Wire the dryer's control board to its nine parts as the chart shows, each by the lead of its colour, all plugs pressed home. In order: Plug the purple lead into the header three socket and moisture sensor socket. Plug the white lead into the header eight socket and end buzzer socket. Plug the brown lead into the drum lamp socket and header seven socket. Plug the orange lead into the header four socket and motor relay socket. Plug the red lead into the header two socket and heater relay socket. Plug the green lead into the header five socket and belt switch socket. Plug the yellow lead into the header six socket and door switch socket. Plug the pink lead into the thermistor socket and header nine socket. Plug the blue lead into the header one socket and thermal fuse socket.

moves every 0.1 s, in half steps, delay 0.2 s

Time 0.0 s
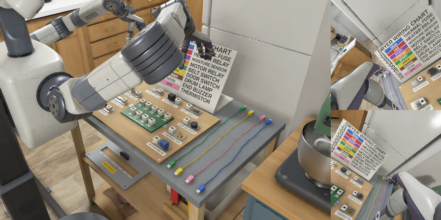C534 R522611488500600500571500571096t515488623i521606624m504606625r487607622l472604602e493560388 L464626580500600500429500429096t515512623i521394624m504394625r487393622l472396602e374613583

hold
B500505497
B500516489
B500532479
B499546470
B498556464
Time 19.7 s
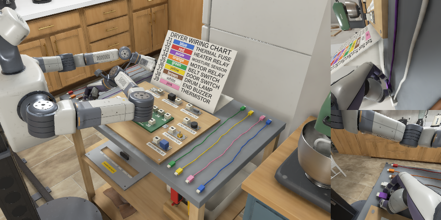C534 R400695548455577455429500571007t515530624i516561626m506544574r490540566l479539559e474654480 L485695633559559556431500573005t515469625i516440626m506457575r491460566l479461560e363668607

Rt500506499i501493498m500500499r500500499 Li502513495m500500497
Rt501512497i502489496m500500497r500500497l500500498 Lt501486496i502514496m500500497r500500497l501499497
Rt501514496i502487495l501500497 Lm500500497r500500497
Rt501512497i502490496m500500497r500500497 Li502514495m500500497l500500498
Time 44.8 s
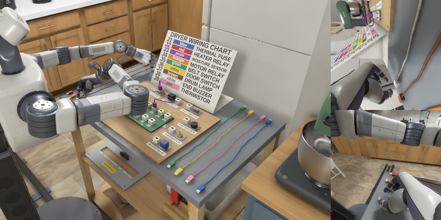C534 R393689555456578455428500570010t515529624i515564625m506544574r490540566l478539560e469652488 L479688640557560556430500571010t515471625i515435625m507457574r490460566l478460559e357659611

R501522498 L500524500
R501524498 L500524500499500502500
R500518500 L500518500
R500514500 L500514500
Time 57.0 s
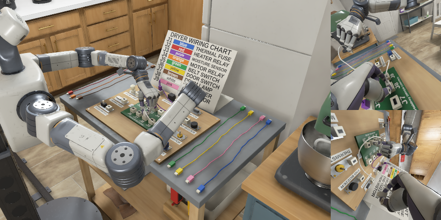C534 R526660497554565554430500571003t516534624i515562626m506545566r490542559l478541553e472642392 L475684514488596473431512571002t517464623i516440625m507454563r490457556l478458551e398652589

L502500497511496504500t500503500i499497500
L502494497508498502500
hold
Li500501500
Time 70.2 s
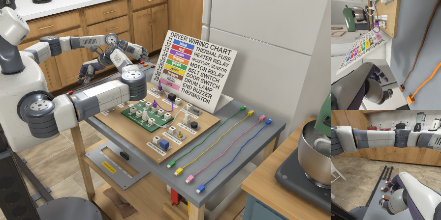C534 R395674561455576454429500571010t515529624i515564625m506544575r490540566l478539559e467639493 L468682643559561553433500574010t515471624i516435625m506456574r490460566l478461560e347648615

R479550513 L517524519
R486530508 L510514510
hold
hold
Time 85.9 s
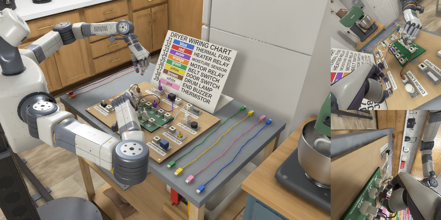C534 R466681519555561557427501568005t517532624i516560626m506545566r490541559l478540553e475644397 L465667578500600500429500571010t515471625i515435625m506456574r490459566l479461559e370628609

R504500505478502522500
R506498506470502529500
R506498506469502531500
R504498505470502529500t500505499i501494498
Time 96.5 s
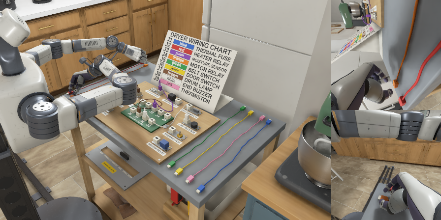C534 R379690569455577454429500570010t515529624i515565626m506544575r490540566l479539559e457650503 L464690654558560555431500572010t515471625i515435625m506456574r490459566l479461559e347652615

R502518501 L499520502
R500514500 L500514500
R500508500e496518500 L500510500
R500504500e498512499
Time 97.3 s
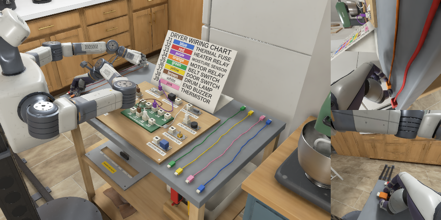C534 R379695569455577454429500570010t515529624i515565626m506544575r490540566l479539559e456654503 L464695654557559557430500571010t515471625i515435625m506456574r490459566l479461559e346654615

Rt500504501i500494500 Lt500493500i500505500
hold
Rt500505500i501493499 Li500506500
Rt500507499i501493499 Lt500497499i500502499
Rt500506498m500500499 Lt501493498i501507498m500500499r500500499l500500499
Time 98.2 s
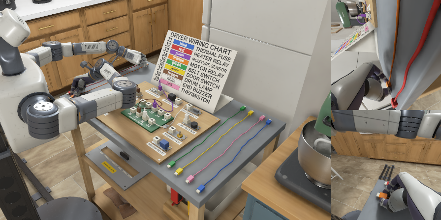C534 R379695569455577454429501570004t516532625i516558626m506544573r490540565l479539558e456654503 L464695654557559557430500571003t515465625i516439625m506456573r490460564l479461558e346654615

Rm500500497r500500497l501501498 Lt501486496m500500497
Rm500500497r500500497l500500498 Lm500500497r500500497
Rm500500497l500500498 Lm500500497r500499497l500500498
hold
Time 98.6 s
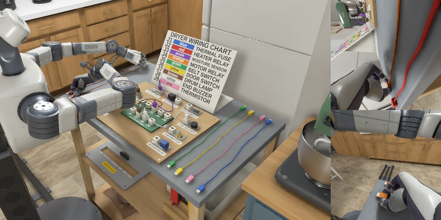C534 R379695569455577454429501570004t516532624i516559626m506544569r490540562l479540556e456654503 L464695654557559557430500571003t515465624i515439625m506456569r490460561l479460554e346654615

Rm500500498r500501499l500501499 Lm500500497r500499497l500500498
hold
R500498500 L500498500m500500497r500499498l500499499
R501488503r499501499 L499490497
R505472503 L497476496
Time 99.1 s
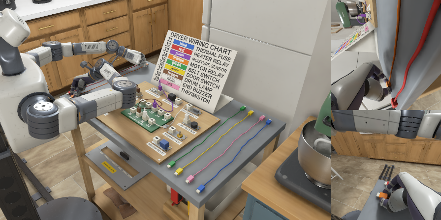C534 R379695569455577454429501570004t516532624i516559626m506544566r490541560l479540554e456654503 L464695654557559557430500571003t515465625i515439625m506456565r490459557l479460552e346654615

R511448501501500498500 L491456491497498501500m500499499r499499499l500499499
R521426496505500496500 L483438481495498504500
R536412486510500490500e533436477 L471424466491500509500e467446509
R548410472515500485500e546422464 L460424448485502515500e459438507
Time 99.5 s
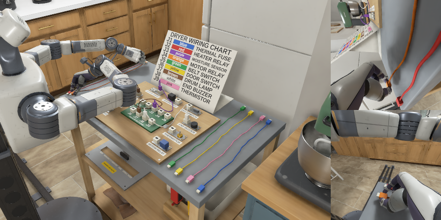C534 R380688569456577454429501570004t515532624i516559626m506544566r490541559l479541553e456652503 L463689653557560556430500571003t515465625i515439625m506455563r490458556l478459551e345652615

R558410462519500483500t501508498i501492498r500501499 L451426436480500519500
R561410456520500481500t501509497i501491497m500501498l500501499 L446430429478500522500
R565414454521500479500t501511497i502489497r500501498l500501498 L443430427477500524500
R566424452519498478500t501512497i502488496m500501498r500501498e541432431 L443432427475500525500
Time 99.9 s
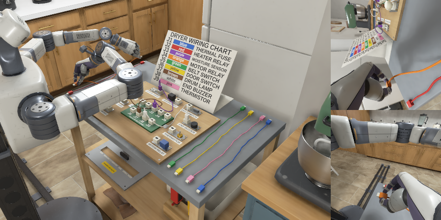C534 R390671564463585463429500570004t515532624i516559626m506544566r490542559l479541553e464638496 L455675643551570550430500571003t515465625i515439625m506455563r490457556l478458551e338641617

R573444447519498478500t501513496i502487495m500500498r500501498e542448425 L446434424475500525500
R582460440521500479500t501514496i502486495e544462413 L454438422475500525500
R587482434521500479500i502487495l500500499e546480402 L475452417476500526500
R590494429522500478500e542486393 L499468412475500525500
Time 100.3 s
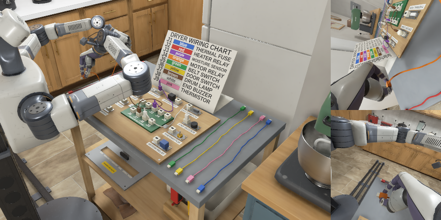C534 R404658555477594476429501570004t515533624i516558626m506545564r490543557l478542552e473625483 L443662628538584538430500571003t515465625i515439625m506455563r490457556l478458551e331633616

R593500428522498478500e537496388 L528484405475502525500
R593502428522500478500e530500384 L548496401475502525500
R593504428521500479500e524510383 L561504399476500526500
R594504426521500479500e515512383 L564508398475500525500
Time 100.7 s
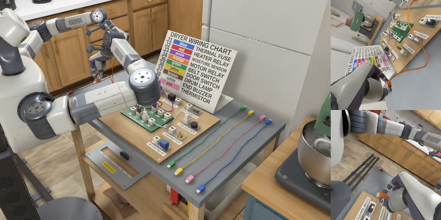C534 R422656541491599491429500570004t515533624i516558625m506545563r490543556l478542551e482623462 L443657610524594523430500571003t515465625i515439625m506455563r490457556l478458551e336628616

R593504428519498478500e509516381 L563508400475500525500t502487496
R593502428520500477500e500518381 L563508400475500525500
R593502428522500478500e492526379 L563508400476500523500
R593504428522500478500e483524378 L563508400476500523500
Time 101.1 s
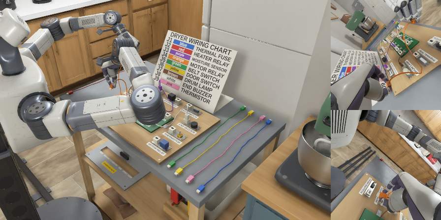C534 R441657528505600505429500570004t515533624i516558625m506545563r490543556l478542551e485625439 L455659590507599507430500571003t515465625i515439625m506455563r490457556l478458551e354625614

R593504428521500479500 L563508400477500524500
R591504427519500478500t502512496i502488496 L563508400477500524500
R593504428522500478500t501508498i501492498 L563510400476500523500e596508444
R593506428522500478500t501507498i501494498l501500501 L563510400477498521500e594512438
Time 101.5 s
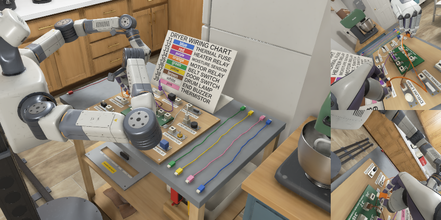C534 R460658515519596519429500571004t515533624i516558625m506545563r490543556l478542551e482630415 L467660570491599491430500571003t515465625i515439625m506455563r490457556l478458551e374624607

R593504428522500478500m500500501r500500501 L563508400476498523500e593514428
R591506427521500479500t501506498m500500502r500499502l501500502 L561510399476500523500e592518418
R593504428522500478500 L563510400476500523500
R595506429522500478500l500499501 L560514401478500522500
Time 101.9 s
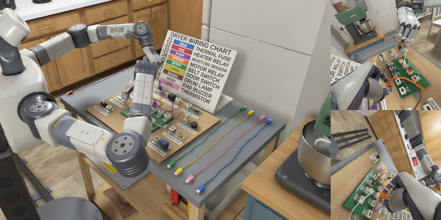C534 R478658501533588533429500571004t516532624i516559626m506545564r490543557l478542551e474635395 L478662550476594475429500571003t515465625i515439625m506455563r490457556l478458551e393627594

R595506429520500477500 L556520408479500521500
R593506428520500477500 L549530420480500519500
R588506432519500478500 L537548443486500513500
R577504440520500481500 L521562466493500508500
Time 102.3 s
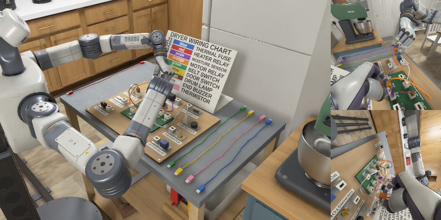C534 R497659488545577545429501571005t516532624i516559625m507545565r490542558l478541553e463638381 L489664530462584462429500571003t515465625i515439625m506455563r490457556l478458551e410632575

R558504457515500485500 L510564487498498503500
R539502471509500489500 L504556497
R518502487503500495500 L501538503
L499524502
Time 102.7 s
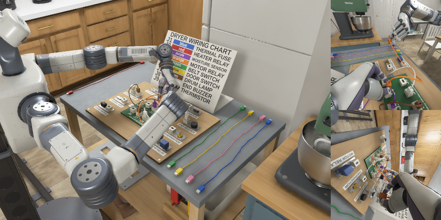C534 R511659477553566553429500571005t516532624i516559625m507545565r490542558l478541553e455638374 L493676524458580458429500571003t515465625i515439625m506455563r490457556l478458551e417639560

R500500500 L500510500
hold
hold
hold
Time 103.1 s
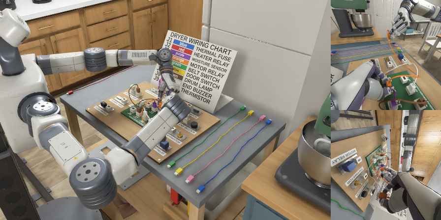C534 R513659476554565554429501571005t516532624i516559625m507545565r490542558l478541553e455638373 L493680524458580458429500570003t515465625i515439625m506455563r490457556l478458551e417642560

L502504501498498499500
L501506503
L499510502497498501500
L500508500
L501510498
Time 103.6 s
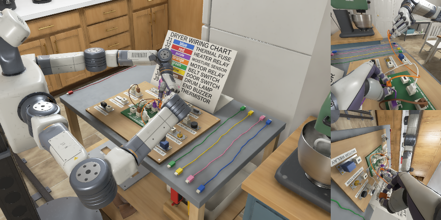C534 R513659476554565554429501571005t516532624i516559625m507545565r490542558l478541553e455638373 L493680524459580457428501570003t515465625i515439625m506455563r490457556l478458551e416643561

L501508498501500498500
L498504499508500491500e483488539
L496500500517500482500
L494500499522500478500
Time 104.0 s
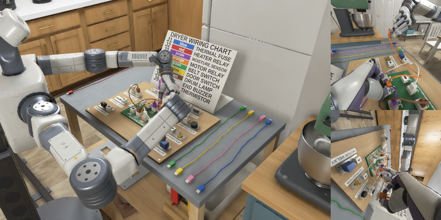C534 R513659476554565554429501571005t516532624i516559625m507545565r490542558l478541553e455638373 L493682524459580456428501570003t515465625i515439625m506455563r490457556l478458551e416644561

L495500497521500475500
L497500496521500475500
L497498498523500476500
L497500498523500476500
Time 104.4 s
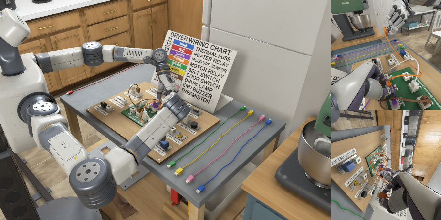C534 R512659476554565554429501571005t516532624i516559625m507545565r490542558l478541553e455638373 L492682524470589467428502570003t515465625i516439625m506455563r490457556l478458551e412639572

L497500498522500478500
L498500499512500486500
L500500500506500494500
L502502501
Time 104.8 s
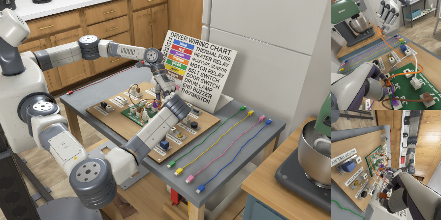C534 R512659476554565554429501571005t516532624i516559625m507545565r490542558l478541553e455638373 L492682524485597480429503570003t516465625i516439625m506455563r490457556l478458551e407634579

hold
hold
L502502501499500502500t501482494i503518494
L503504502498502503500t501481493i503519493
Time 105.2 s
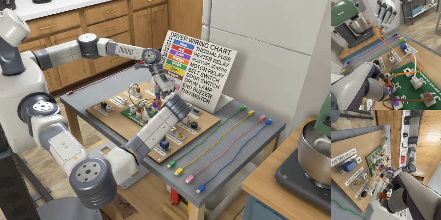C534 R512659476554565554429501571005t516532624i516559625m507545565r490542558l478541553e455638373 L492682524487598483429503570003t516465625i516439625m506455563r490457556l478458551e407633579

L502506501
L501508503
L500510500498500499500
L503510499
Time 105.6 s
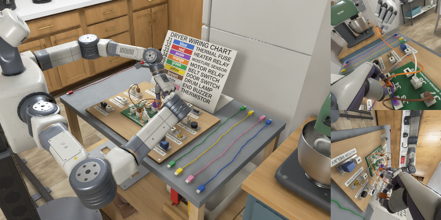C534 R512659476554565554429501571005t516532624i516559625m507545565r490542558l478541553e455638373 L492682524486597482430503571003t516465625i515440625m506455563r490457556l478458551e407634578

L501512498
L500512500500500500500
hold
hold
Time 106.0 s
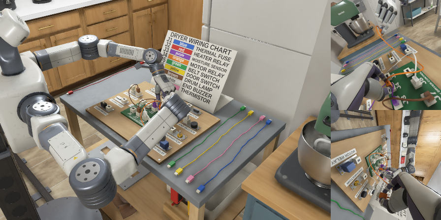C534 R512659476554565554429501571005t516532624i516559625m507545565r490542558l478541553e455638373 L492682524486597481429504571002t516465625i515440625m506455563r490457556l478458551e407635579

hold
L500510500t501478491i504522491
L500510500503502499500t502469486i506531485r500500501
L500512500504502500500t503468485i507532484
L498512499504502500500r500499500
L498516499503502499500
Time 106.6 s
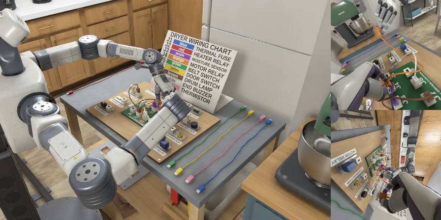C534 R512659476554565554429501571005t516532624i516559625m507545565r490542558l478541553e455638373 L492683524487597481430504571002t516464624i516440625m506455563r490457556l478458551e407635579

L498518499501502498500
L499522502499500497500
L499524502498500499500
L497526501498500499500
